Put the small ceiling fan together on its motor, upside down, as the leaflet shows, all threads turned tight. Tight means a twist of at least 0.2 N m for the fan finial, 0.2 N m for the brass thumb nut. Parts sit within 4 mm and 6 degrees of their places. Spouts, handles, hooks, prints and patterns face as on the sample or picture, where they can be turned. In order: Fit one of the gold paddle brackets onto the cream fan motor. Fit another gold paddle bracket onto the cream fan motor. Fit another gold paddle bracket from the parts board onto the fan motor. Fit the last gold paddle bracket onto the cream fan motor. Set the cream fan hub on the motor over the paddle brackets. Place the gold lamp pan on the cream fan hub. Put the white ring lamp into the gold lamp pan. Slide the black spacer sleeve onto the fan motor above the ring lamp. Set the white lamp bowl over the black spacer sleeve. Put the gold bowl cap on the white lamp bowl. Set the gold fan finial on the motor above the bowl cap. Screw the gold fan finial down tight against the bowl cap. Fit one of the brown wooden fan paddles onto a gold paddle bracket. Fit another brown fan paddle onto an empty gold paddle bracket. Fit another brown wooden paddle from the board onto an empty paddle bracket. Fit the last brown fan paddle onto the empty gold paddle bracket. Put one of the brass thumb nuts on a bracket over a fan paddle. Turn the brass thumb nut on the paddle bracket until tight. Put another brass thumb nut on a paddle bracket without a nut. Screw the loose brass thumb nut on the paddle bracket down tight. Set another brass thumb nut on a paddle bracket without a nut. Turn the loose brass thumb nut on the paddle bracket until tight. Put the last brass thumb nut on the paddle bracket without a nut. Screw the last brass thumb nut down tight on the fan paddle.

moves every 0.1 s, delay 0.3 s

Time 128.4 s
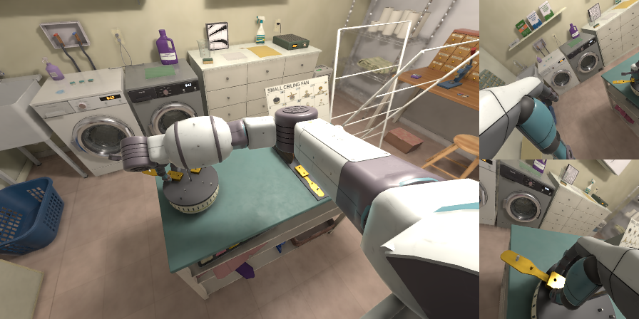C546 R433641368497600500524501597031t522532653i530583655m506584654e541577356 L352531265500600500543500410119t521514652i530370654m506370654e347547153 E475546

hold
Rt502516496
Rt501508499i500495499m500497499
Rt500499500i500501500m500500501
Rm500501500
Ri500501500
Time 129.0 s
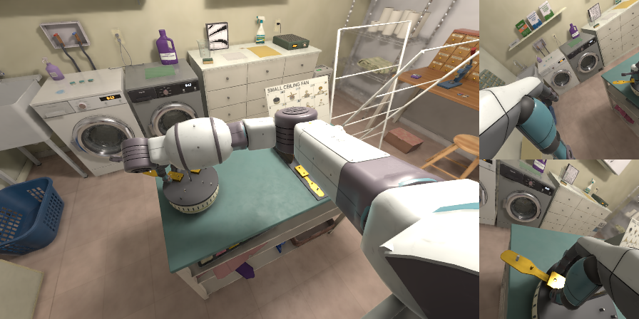C546 R433642368497600500524501597031t522532653i530583655m506584654e541578355 L352531265500600500543500410119t521514652i530370654m506370654e347547153 E475546

Rt500500499i500501500m500501500
Rt500499500i500502500m500502500
Rt500497500i500504500m500504500
Rt500497500i500503500
Rm500502500
hold
R500496500
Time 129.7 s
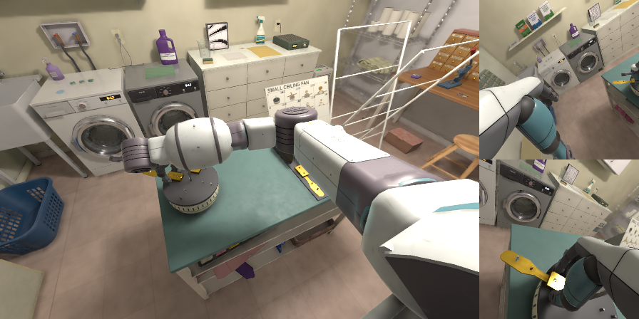C546 R433642368497600500524501597039t522529653i530588655m506588655e541578355 L352531265500600500543500410119t521514652i530370654m506370654e347547153 E475546

R500490500
R500483500e500490503
R500479500e500487503
R502480506500502500500e500488503
R505485516500505500500
R517491527500509499500
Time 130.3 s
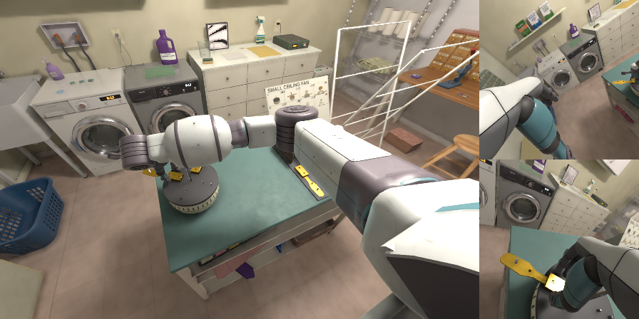C546 R433639368497600500524501597042t521527653i530589655m506589655e542576356 L352531265500600500543500410119t521514652i530370654m506370654e347547153 E475546

R532492534500512499500
R548494537500513499500e536494504
R559496534500513500500e545493503
R564495530500512500500e551493501
R566496526500512499500e553495498
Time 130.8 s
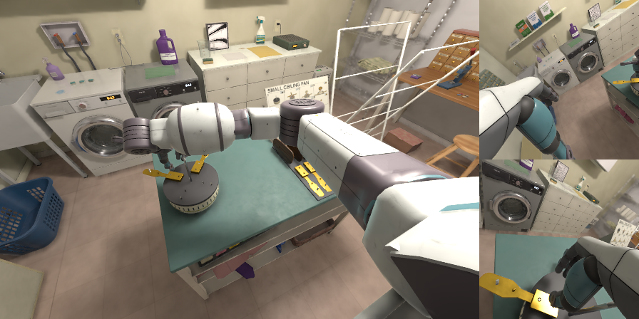C546 R440631377498600500534500594042t521527653i530589655m506589655e546572358 L352531265500600500543500410119t521514652i530370654m506370654e347547153 E475546

R567499523500511499500e553495495
R567500521500510499500e554495492
R568499519500510499500e554493490
R569500516500510499500e554493488
R570501515500509499500e553493485
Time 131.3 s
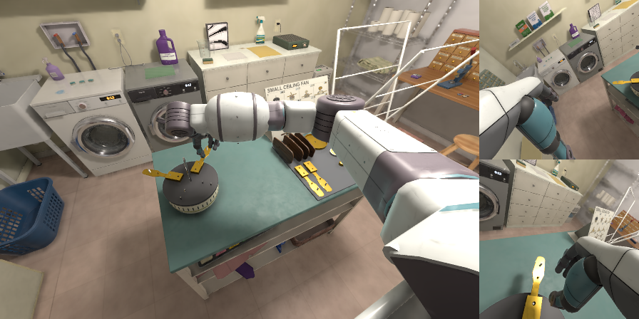C546 R472630392498600501554500584042t521527653i530589655m506589655e571569357 L352531265500600500543500410119t521514652i530370654m506370654e347547153 E475546

R570501513500509499500e553492482
R570502511500509499500e551491480
R570503509499510499500e550491478
R570504507499510500500e548491476
R570504506500509500500e547490473
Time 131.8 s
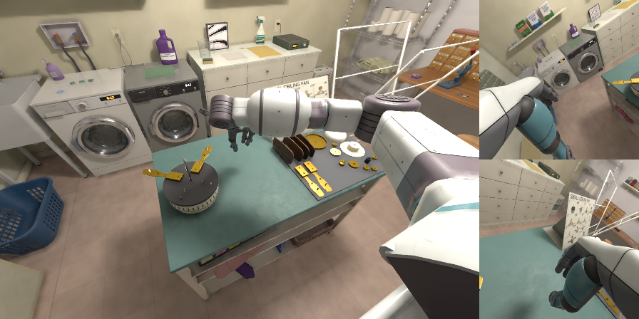C546 R507630400499600501567500574042t521527653i530589655m506589655e599566350 L352531265500600500543500410119t521514652i530370654m506370654e347547153 E475546

R571507504500509499500e545489472
R571507502500510499500e542489471
R570510499500510499500e539489470
R569511496500510499500e537488469
R568516492500511499500
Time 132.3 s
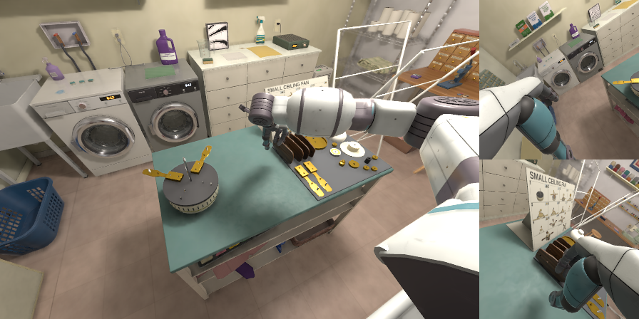C546 R543632403499600501578500563042t521527653i530589655m506589655e624561337 L352531265500600500543500410119t521514652i530370654m506370654e347547153 E475546

R567521489499512500500
R558526486499512500500
R545530484500511500500
R529533486500508499500
R516531491
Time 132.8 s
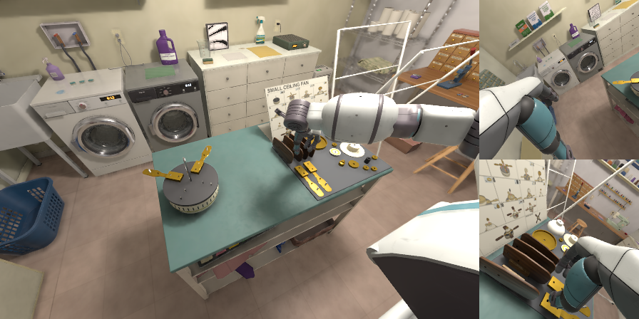C546 R578639401500600500588500547042t521527653i530589655m506589655e642556322 L352531265500600500543500410119t521514652i530370654m506370654e347547153 E475546

R505526495
R501519497
R500511499
hold
R500501500
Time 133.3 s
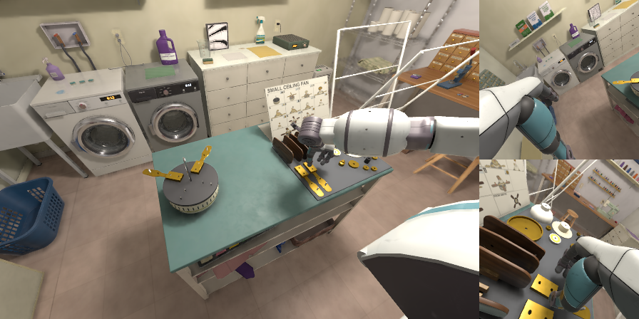C546 R592654395501600500593499536042t521527653i530589655m506589655e646557316 L352531265500600500543500410119t521514652i530370654m506370654e347547153 E475546

hold
hold
R500504501500501500500
R501508501
R501509500
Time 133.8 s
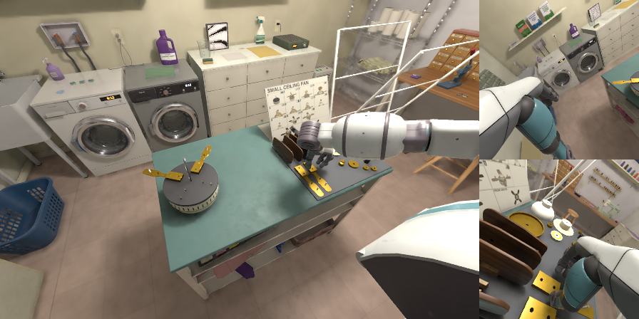C546 R592657394501600500593499537042t521527653i530589655m506589655e646558317 L352531265500600500543500410119t521514652i530370654m506370654e347547153 E475546

R500507500
R501505500
R502503501
R504501502
R505501502
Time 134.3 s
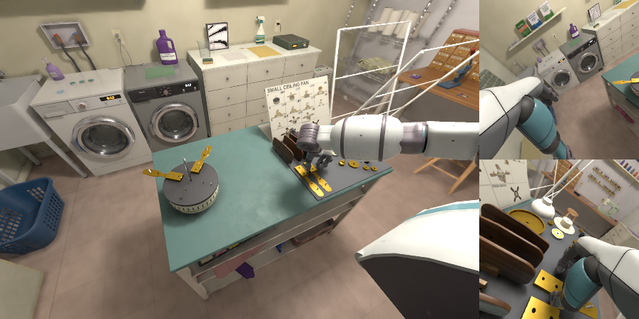C546 R592660395501600500593499536042t521527653i530589655m506589655e645559317 L352531265500600500543500410119t521514652i530370654m506370654e347547153 E475546

R504500502t500501500
R502499503
R499498503e498497503
R496498503
R496498502
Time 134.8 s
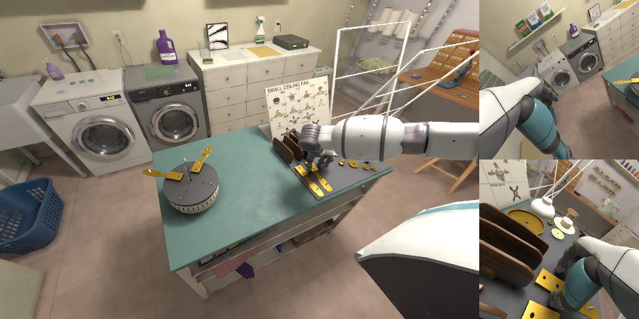C546 R594661395501600500593499536042t521527653i530589655m506589655e645559317 L352531265500600500543500410119t521514652i530370654m506370654e347547153 E475546

R498499501
hold
hold
hold
R499501500500501500500
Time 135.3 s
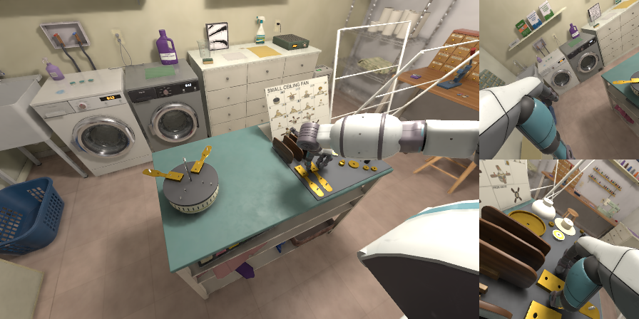C546 R593660396501600500593499536041t522527653i530589655m506589655e645558318 L352531265500600500543500410119t521514652i530370654m506370654e347547153 E475546

R499503500500502500500
R499504500500502500500
R500505500500502500500
R500505500
R500504500
R500503500
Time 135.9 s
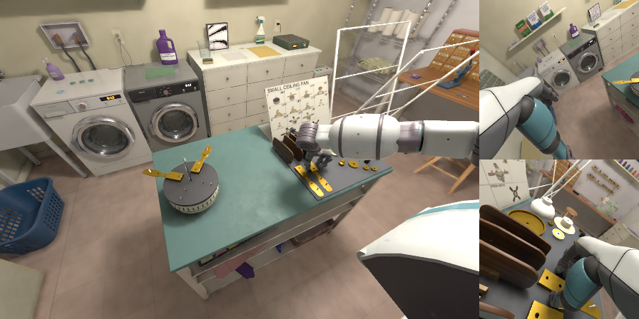C546 R593661396501600500594499534041t522527653i530589655m506589655e644559319 L352531265500600500543500410119t521514652i530370654m506370654e347547153 E475546

R500502500
R500502500
Ri499500500
R500500500
hold
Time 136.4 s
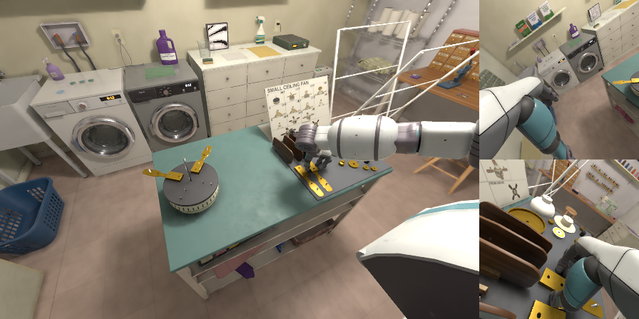C546 R593663397501600500594499533041t521527653i530589655m506589655e643560319 L352531265500600500543500410119t521514652i530370654m506370654e347547153 E475546

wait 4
Ri500499500
Rt500503500i500496500m499496500
Rt500505500i500495500m499495500
R500501500i500495500m500495500
Rt500504500i500495500m500495500
Rt500501500i500499500m500499500
Rt500505499i500497499m500499499
Rt501510498i500494498m500498499
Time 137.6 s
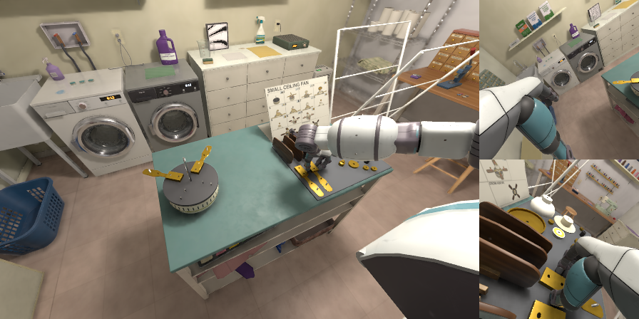C546 R593663397501600500594499533035t522530653i529585655m505585655e643560319 L352531265500600500543500410119t521514652i530370654m506370654e347547153 E475546

Rt501512497i500492498m500497498
R500499500m500496499
R500496500t501512498
R500490500
R500484500i500492498m500496499
R500483500
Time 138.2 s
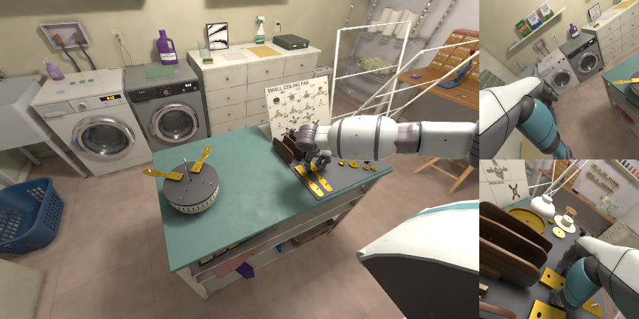C546 R593663396501600500594499533032t522532653i529583654m506584654e643560319 L352531265500600500543500410119t521514652i530370654m506370654e347547153 E475546

R500486500
R500491500
R500496500500500500500
hold
hold
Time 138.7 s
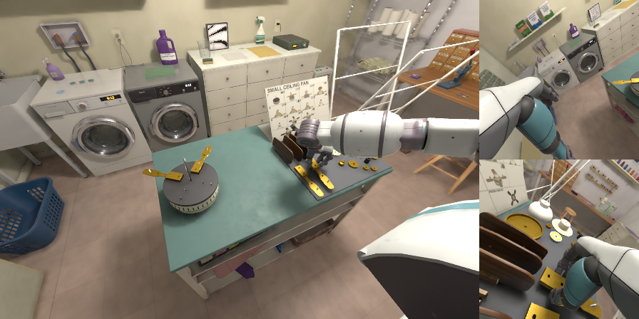C546 R593656397501600500594499533031t522532653i530583654m505584655e645558318 L352531265500600500543500410119t521514652i530370654m506370654e347547153 E475546

hold
R500494496500499500500t501513497i500491498m501495498
R499489491500498500500t501516496i500490498m501494498
R493484479500493500500
R485482467499489500500t501517496i500489497m500493498
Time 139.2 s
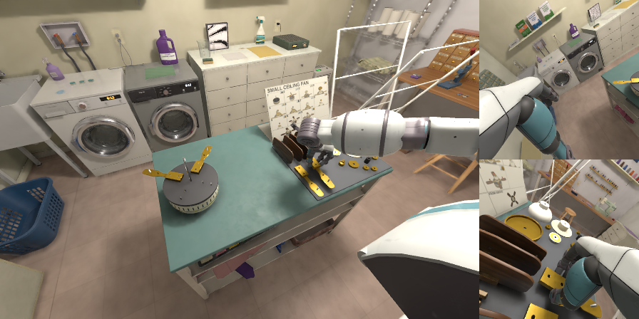C546 R593655396501600500594499533031t522532653i530583654m505584655e645557318 L352531265500600500543500410119t521514652i530370654m506370654e347547153 E475546

R470481458499485500500i500488497
R457482456499484500500
R446485457499485500500
R441486462499486500500e487508516
R437488467499486500500e479513524
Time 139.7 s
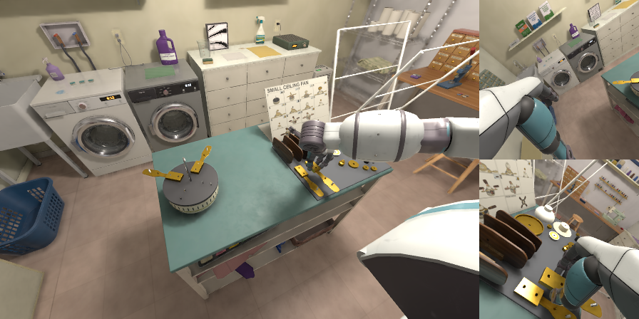C546 R584647382501600500587499549031t522532653i530583655m506583655e650553313 L352531265500600500543500410119t521514652i530370654m506370654e346547153 E475546

R436489470499487500500e472517529
R434490472498487500500e465522533
R433490475499488500500e459523536
R431491478499488500500e452524538
R430490482499488500500e447523537
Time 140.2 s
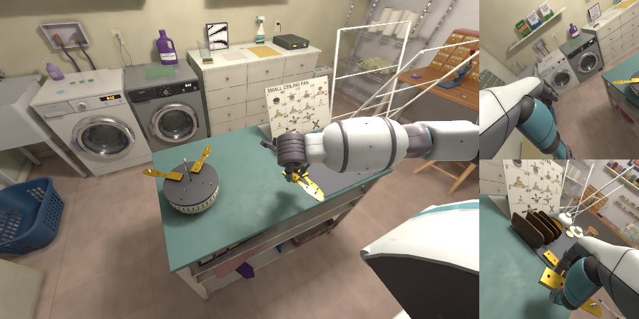C546 R554641364501600500573499568031t522532653i530583655m506583655e643558321 L352531265500600500543500410119t521514652i530370654m506370654e347547153 E475546

R430491485499487500500e442522535
R430493487499487500500e439519533
R429494490499487500500e436516531
R428493494499487500500e434503530
R429494499499486500500e433480532
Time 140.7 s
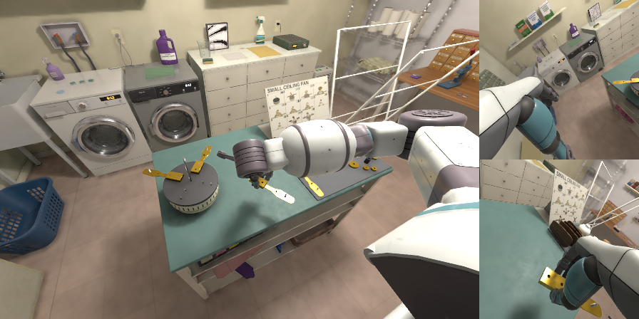C546 R519636354502600499556500583031t522532653i530583655m506583655e618570339 L352531265500600500543500410119t521514652i530370654m506370654e347547153 E475546

R431495504500485500500e435460532
R440498510500485500500e447466523
R451500515499487500500e463482512
R469504514499491501500e481495504
R484508511500494501500
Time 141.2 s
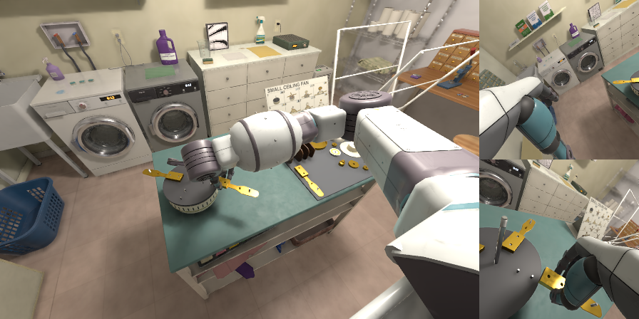C546 R483634353503600499535500594031t522532653i530583655m506583655e584566355 L352531265500600500543500410119t521514652i530370654m506370654e347547153 E475546

R496512506
R500512503
R501507501t502517496
R500502500500500501500
hold
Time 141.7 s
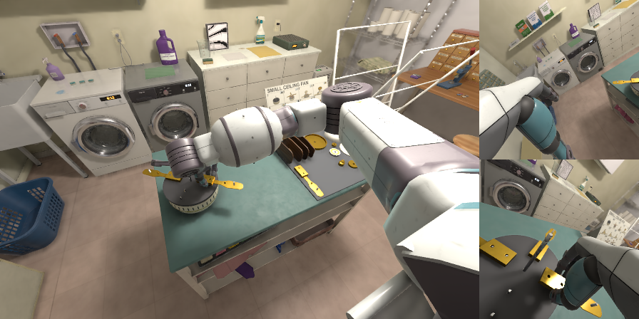C546 R471638359504600498523501597031t522532653i530583655m506583655e572563359 L352531265500600500543500410119t521514652i530370654m506370654e346547153 E475546

hold
hold
R500501500
R500503499500501500500
R500505499
R500505499500501500500
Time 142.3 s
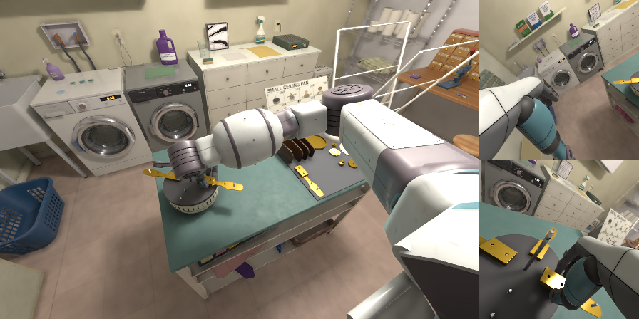C546 R471639359503600499523501597031t522532653i530583655m506583655e573564358 L352531265500600500543500410119t521514652i530370654m506370654e347547153 E475546

R500505500
R500505500
R500505500
R500504500
R500503500
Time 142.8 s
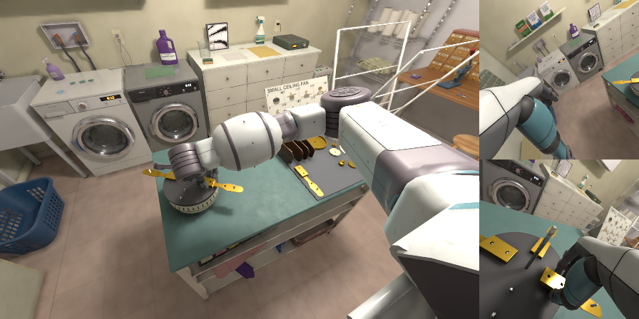C546 R471641359503600498524501597031t522532653i530583655m506583655e572565358 L352531265500600500543500410119t521514652i530370654m506370654e347547153 E475546

R500502500
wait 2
Rt501509498i500494499m500497499
Rt499500500i500499500m500499500
Rt500499500i500501500m500501500
hold
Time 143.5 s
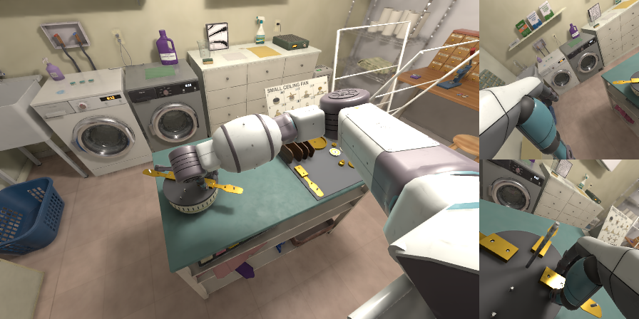C546 R471643359503600499524501597031t522532653i530583655m506583655e572567358 L352531265500600500543500410119t521514652i530370654m506370654e347547153 E475546

Rt501500500i500502500m500502500
Ri500502500
Rt500496500i500506500m500505500
Rt500495500i500508500m500505500
Ri500508500
Rt499499500i499506500
hold
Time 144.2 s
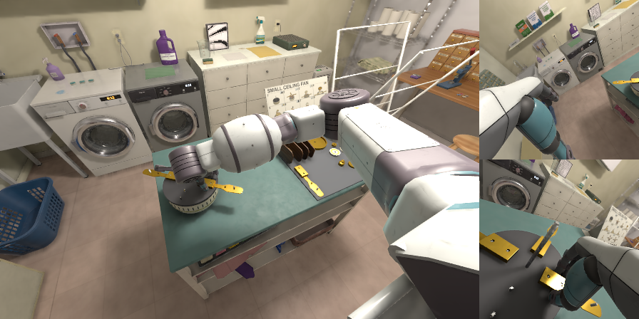C546 R471643359503600499524501597039t522528654i530586654m506587655e572567358 L352532265500600500543500410119t521514652i530370654m506370654e347547153 E475546

hold
R500499500
R500495500i500500501
R500489500i500498501e501492502
R500483500i500497500e501488503
R500482500
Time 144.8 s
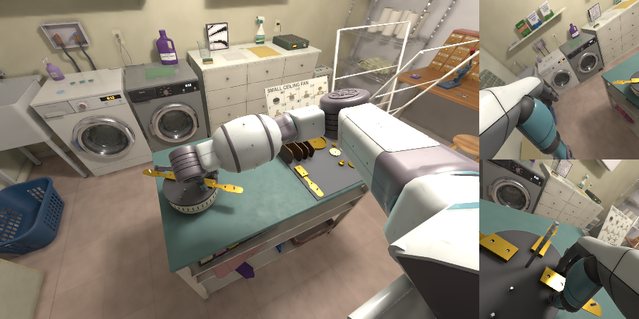C546 R471643359503600499524501597046t521526654i529593654m506590655e572567358 L352531265500600500543500410119t521514652i530370654m506370654e347547153 E475546

R500486500
R500492500
hold
R500500500
hold
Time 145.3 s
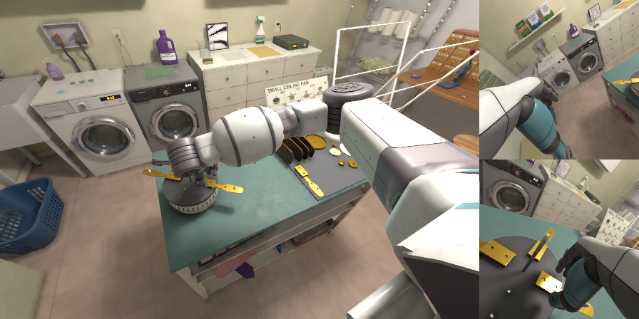C546 R471636359502600499524501597044t521526654i529591655m506590655e573562359 L352531265500600500543500410119t521514652i530370654m506370654e347547153 E475546

hold
R501497500500498500500t500502500m500499500
R503496501500495500500i501498500
R509495503500488500500
R518497505500480500500e538483495
R533499509500472501500e562473487
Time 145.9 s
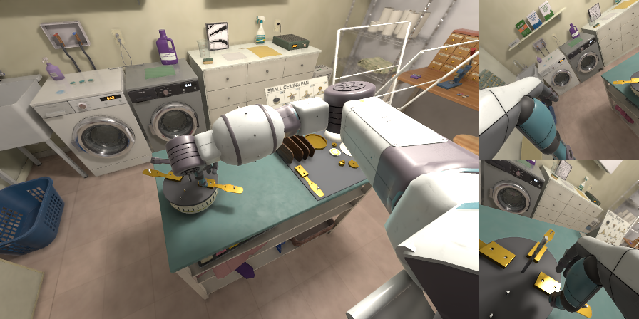C546 R471634359503600499522501597043t521526654i529591655m506590655e573562359 L352531265500600500543500410119t521514652i530370654m506370654e347547153 E475546

R546501514500467501500e583473476
R556503516500466501500e594479464
R559506516500468501500e592485456
R560506517499469502500e586486449
R561507518499470501500e579486445
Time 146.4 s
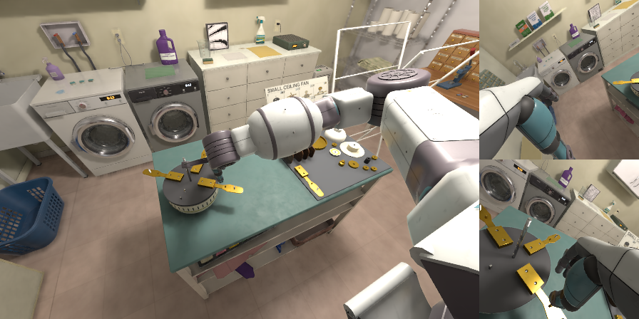C546 R486634363504600501480500598041t521527654i530589655m506589655e596553354 L352531265500600500543500410119t521514652i530370654m506370654e347547153 E475546

R562508518499471501500e569488444
R557508517499474501500e553491451
R551507515499477501500e540493459
R546507514499479501500e529495467
R542507514499481501500e523495473
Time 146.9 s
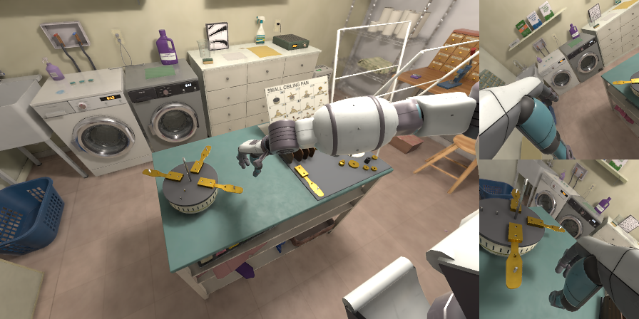C546 R516637371503600502433501574041t521527654i530589655m506589655e636546330 L352531265500600501543500410119t521514652i530370654m506370654e347547153 E475546

R540507513499482501500
R539507512500483500500
R539506512500483500500
R538507511500482500500
R537508511499480500500
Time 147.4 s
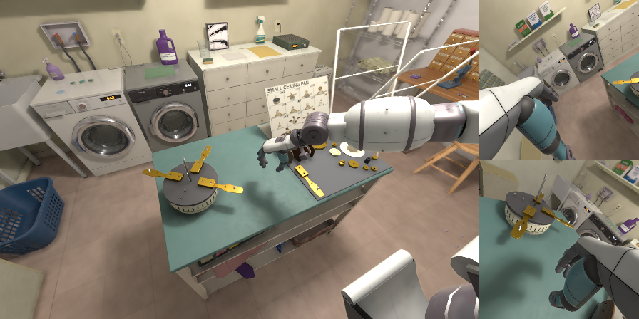C546 R538641377501600502411500546041t521527654i530589655m506589655e650543314 L352531265500600500543500410119t521514652i530370654m506370654e347547153 E475546

R537509511499480500500
R539510512499478500500
R543512513499474499500
R545514514499471499500
R540515513499470500500e485501521
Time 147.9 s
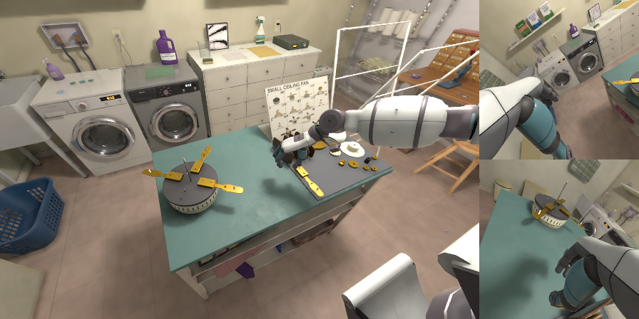C546 R557645383500600502401500516041t521527654i530589655m506589655e654544308 L352531265500600500543500410119t521514652i530370654m506370654e347547153 E475546

R531516509499471500500
R519515506500478499500
R509516502499486498500
R503515501
R501513500500498499500
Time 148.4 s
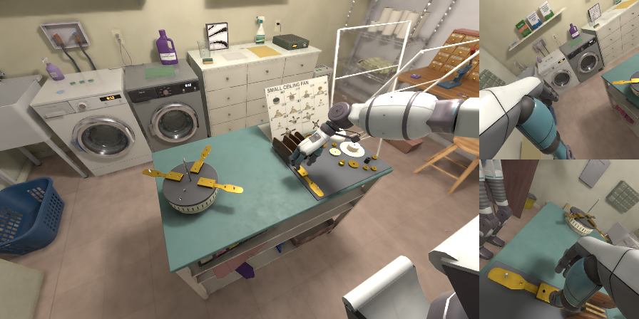C546 R577652388499600501405499467041t521527654i530589655m506589655e649545315 L352531265500600500543500410119t521514652i530370654m506370654e346547153 E475546

R501509500
R500504500
hold
hold
hold
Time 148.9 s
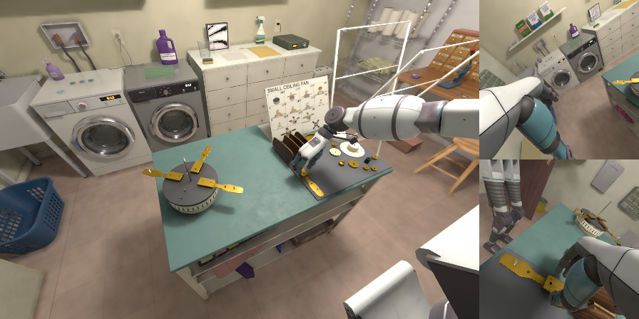C546 R578658389500600501408500460041t521527654i530589655m506589655e645547320 L352531265500600500543500410119t521514652i530370654m506370654e347547153 E475546

R500501500
R501503500
R501504499499500499500
R500505499
R499506500
R500506500
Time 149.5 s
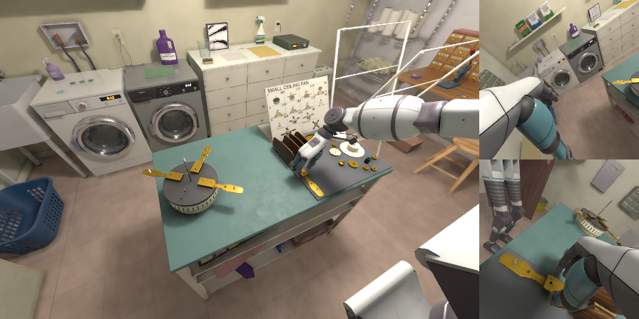C546 R578658389500600501408500460041t521527654i530589655m506589655e645547320 L352531265500600500543500410119t521514652i530370654m506370654e347547153 E475546

R500506500
R500505500
R499505500
R500505500
R500504500
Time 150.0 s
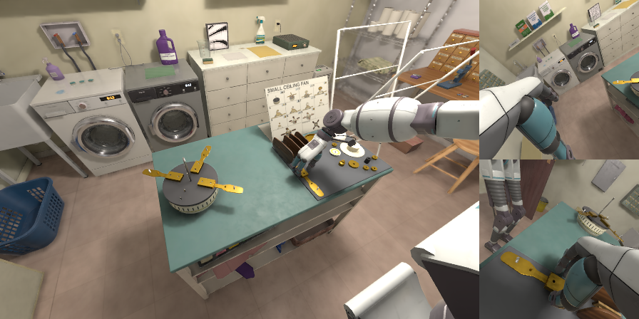C546 R578661389501600500408501460041t521527654i530589655m506589655e644548321 L352531265500600500543500410119t521514652i530370654m506370654e347547153 E475546

R500503500
R500502500
hold
R500500500
hold
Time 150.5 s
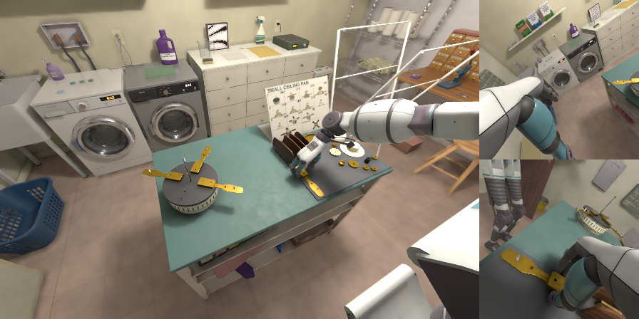C546 R578663389501600500408501460041t521527654i530589655m506589655e643549322 L352531265500600500543500410119t521514652i530370654m506370654e347547153 E475546

Rt500500499
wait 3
Rt500502501i500497500m500496500
Rt500503501i500495500m500494500
Rt500504500
Rt500505500i500495500m500494500
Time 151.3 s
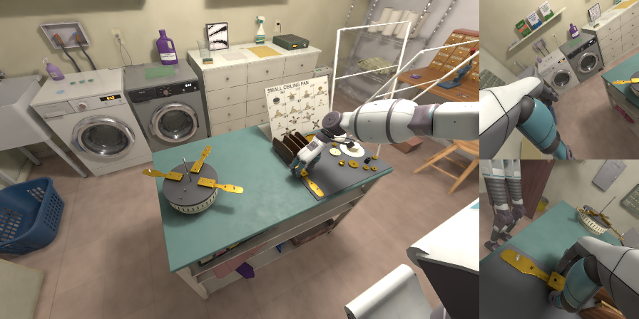C546 R578663389501600500408501460041t521527653i530589655m506589655e643549322 L352531265500600500543500410119t521514652i530370654m506370654e347547153 E475546

Rt500501500i500495500m500494500
Rt500503499i500498499m500499499
Rt501509498i499497499m500499499
Rt501514497i499495498m500498498
R500499500
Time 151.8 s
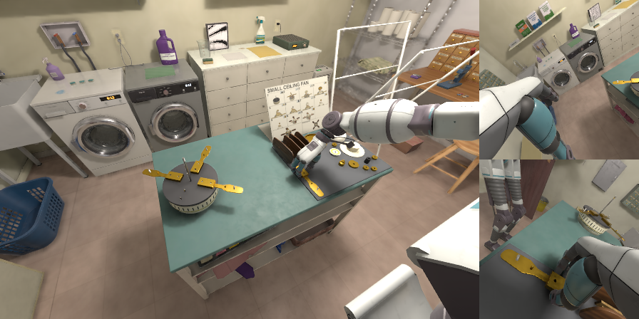C546 R578663389501600500408501460033t521530654i530583655m506583655e643549322 L352531265500600500543500410119t521514652i530370654m506370654e347547153 E475546

R500496500i500493498m500495498
R500491500
R500485500
R500483499
R500485499
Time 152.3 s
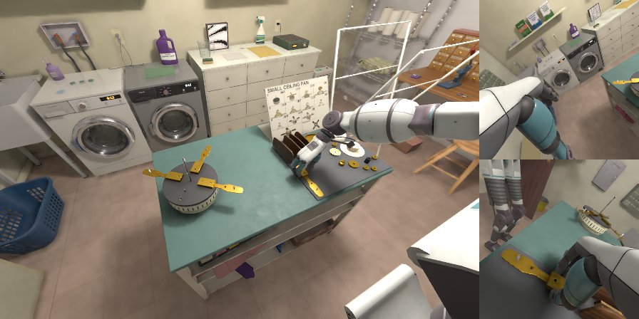C546 R578662389501600500408501460031t522531653i530583654m506583654e643549321 L352531265500600500543500410119t521514652i530370654m506370654e347547153 E475546

R500490500
hold
hold
hold
R498494500t500516497i500491498m500495499
